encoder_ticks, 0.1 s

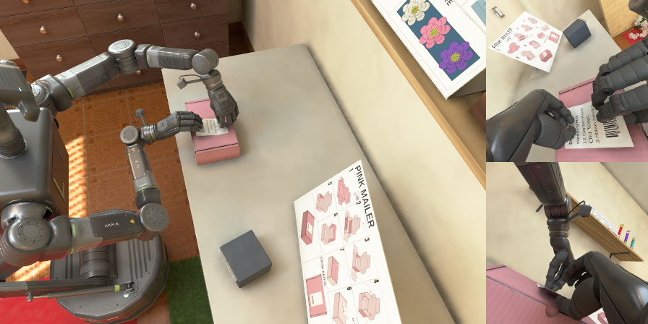R joints 63 -8 -86 92 -48 -97 83, 530 154 910, 89 -1 -45, 45 -8 89, 25, tips 15 24 124, 21 65 125, 4 64 125, -13 65 121, -28 67 109. L joints 93 35 -73 71 103 -71 -38, 617 151 893, 0 0 -100, -33 95 0, 4, tips 15 -37 124, 21 -56 126, 4 -56 125, -12 -57 122, -28 -59 109. Torso joints 188. Base. Camera 491 -617 1878, 14 51 -85, 97 -25 1
2761,1959,1073,3094,1504,950,2997,25,15,24,124,21,65,125,4,64,125,-13,65,121,-28,67,109,3110,2451,1216,2859,3217,1236,1612,4,15,-37,124,21,-56,126,4,-56,125,-12,-57,122,-28,-59,109,188,0,0,2048

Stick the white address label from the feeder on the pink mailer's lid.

2757,1956,1070,3106,1500,939,2989,25,14,24,125,21,65,125,4,64,125,-13,65,121,-28,67,109,3103,2453,1214,2861,3216,1241,1609,4,15,-37,124,21,-57,125,4,-56,125,-12,-58,122,-28,-59,109,187,0,0,2048
